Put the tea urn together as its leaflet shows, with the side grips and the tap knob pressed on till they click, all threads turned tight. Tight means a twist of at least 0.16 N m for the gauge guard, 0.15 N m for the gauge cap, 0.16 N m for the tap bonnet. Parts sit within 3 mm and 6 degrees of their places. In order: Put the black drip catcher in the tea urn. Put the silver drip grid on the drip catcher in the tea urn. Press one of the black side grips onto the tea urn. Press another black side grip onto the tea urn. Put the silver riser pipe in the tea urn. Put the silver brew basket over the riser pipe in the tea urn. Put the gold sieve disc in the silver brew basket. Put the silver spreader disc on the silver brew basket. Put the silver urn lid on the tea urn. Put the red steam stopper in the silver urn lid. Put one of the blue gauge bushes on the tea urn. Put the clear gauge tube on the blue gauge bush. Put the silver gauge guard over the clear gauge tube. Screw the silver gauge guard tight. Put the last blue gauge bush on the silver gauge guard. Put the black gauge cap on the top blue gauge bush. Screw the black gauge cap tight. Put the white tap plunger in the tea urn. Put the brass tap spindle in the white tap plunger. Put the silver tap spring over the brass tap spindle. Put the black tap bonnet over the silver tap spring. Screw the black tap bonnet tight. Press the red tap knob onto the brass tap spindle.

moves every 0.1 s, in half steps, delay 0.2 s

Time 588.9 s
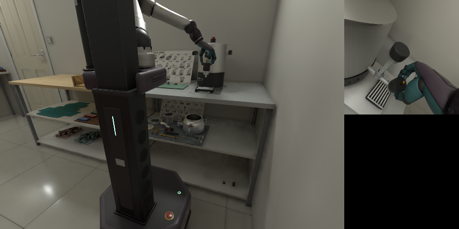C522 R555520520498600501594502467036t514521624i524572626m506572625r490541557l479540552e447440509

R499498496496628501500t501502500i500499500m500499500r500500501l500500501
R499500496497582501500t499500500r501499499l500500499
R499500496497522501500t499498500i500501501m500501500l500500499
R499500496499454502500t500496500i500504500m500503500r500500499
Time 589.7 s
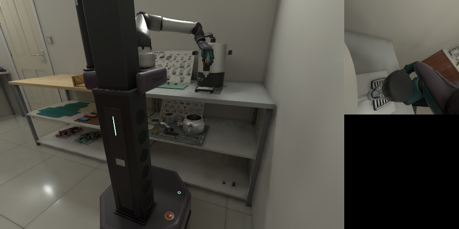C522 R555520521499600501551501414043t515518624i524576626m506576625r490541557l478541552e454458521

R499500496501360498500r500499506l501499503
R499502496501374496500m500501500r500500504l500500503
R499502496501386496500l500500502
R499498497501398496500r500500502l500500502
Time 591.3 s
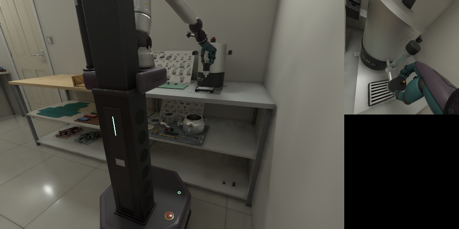C522 R555520520499600500589501546035t514522624i523572625m506572624r490540563l479539557e470413476

R502494501499620497500t502508499i500496500m500498500r500500497l500501498e384660663
R500494500499632496500t502506499i500497500m501500500l501501498
R502494501499640497500t502504499i499498499m500501500r500501498l500501498
R502496501497644497500t502504499i499499499r499502500l500501500
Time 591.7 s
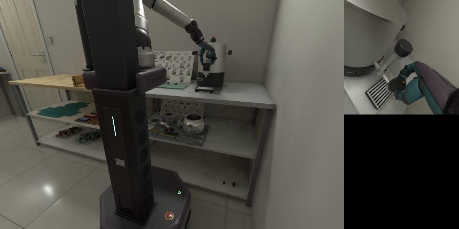C522 R555520520498600500600502493035t514522624i524572625m506571625r490540560l479540554e451429501

R502498501496646499500t503503500i500499500r499501501l500500501
R501498498498642499500t503502500
R501498496498602499500t501501500i500499500
R500500494497550501500t498499500i500501500m501500500r501500499l500500499
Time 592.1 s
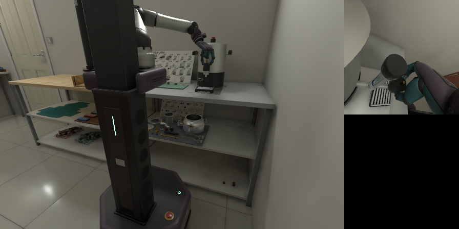C522 R555520521499600501565501424037t513521624i523572625m506573625r490541559l479541553e450455519

R498500495499478502500t498496500i499503500m500502500
R499500497499420502500e437462480
R499498497500382500500
R499498497500364500500t500499500i500501500m500501500r500500502l500500502
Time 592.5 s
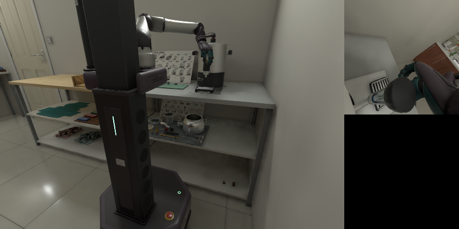C522 R556520521500600500533500406039t514519624i524574625m507574625r491541559l478540553e458461522

R499498496501358498500t501500500m500501500r500498503l501498503
R499500496499356497500r500498503l501498503
R499500496499368496500t501500500r500499503l501499503
R499500497501380496500l500500502
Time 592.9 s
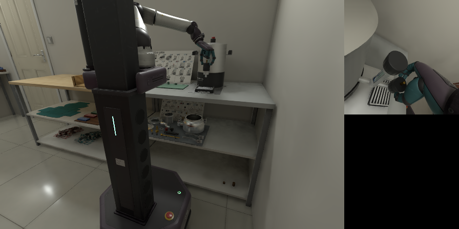C522 R555520521498600501586502449043t514517624i523575625m506576625r491540560l479540555e447446514

R499498497501394496500r499500502l500500502
R500494500503406497500i501501500r499500502e617400346
R500492500503416497500l500500502e609432362
R503490499503422497500r500501501e599454380
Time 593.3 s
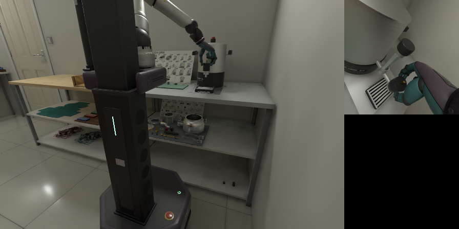C522 R555521520498600499599502517044t514517624i523576625m506576625r491539563l479539558e459420491

R503490499503430497500t501504500i500496500m500496500r500501502e583472402
R503490499503454497500t501505500i499497500m500498500r500501501e552484436
R501492498503482497500t500503500i500497500m500497500
R500496500501518498500t500505499i500497499m500498499
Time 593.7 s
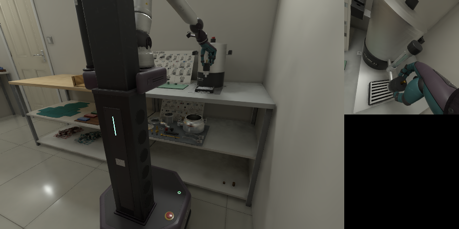C522 R555521520499600499581502558042t515518624i524575625m506575625r490540565l479539559e476411472

R498498499500546500500t501511498i500495499m500495499r500500497l501500498e447514556
R498500499500564500500t501507499i499497500m500498500l501500497
R500498500500574500500r500500497e406542607
R500498500500586500500r500500497l501500497
